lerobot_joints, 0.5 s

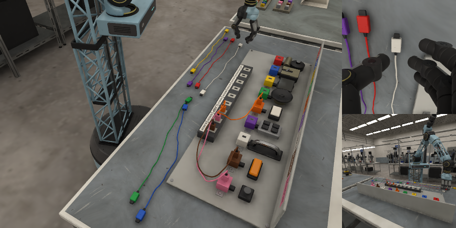R joints -16 44 8 101 -12 37 50, 683 239 72, -1 -4 -100, 95 -31 0, 28, tips 0 -27 176, 30 39 179, 0 25 178, -30 39 178. Torso joints 634. Base. Camera 528 -1200 773, -13 71 -69, 98 18 0
{"j1.pos": -15.8, "j2.pos": 44.3, "j3.pos": 7.9, "j4.pos": 101.4, "j5.pos": -12.3, "j6.pos": 36.8, "j7.pos": 49.9, "grip.pos": 19, "thumb_x.pos": 0.0, "thumb_y.pos": -27.0, "thumb_z.pos": 175.6, "index_x.pos": 30.3, "index_y.pos": 38.8, "index_z.pos": 178.6, "middle_x.pos": 0.0, "middle_y.pos": 24.6, "middle_z.pos": 177.9, "ring_x.pos": -30.3, "ring_y.pos": 39.0, "ring_z.pos": 178.5, "t1.pos": 634.4, "forward.pos": 0.0, "left.pos": 0.0, "turn_left.pos": 0.0}

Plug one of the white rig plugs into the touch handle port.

{"j1.pos": -16.2, "j2.pos": 44.8, "j3.pos": 7.9, "j4.pos": 101.3, "j5.pos": -12.3, "j6.pos": 36.0, "j7.pos": 50.2, "grip.pos": 19, "thumb_x.pos": 0.0, "thumb_y.pos": -27.6, "thumb_z.pos": 175.9, "index_x.pos": 30.3, "index_y.pos": 72.8, "index_z.pos": 180.6, "middle_x.pos": 0.0, "middle_y.pos": 25.3, "middle_z.pos": 177.5, "ring_x.pos": -30.3, "ring_y.pos": 73.0, "ring_z.pos": 180.5, "t1.pos": 634.4, "forward.pos": 0.0, "left.pos": 0.0, "turn_left.pos": 0.0}
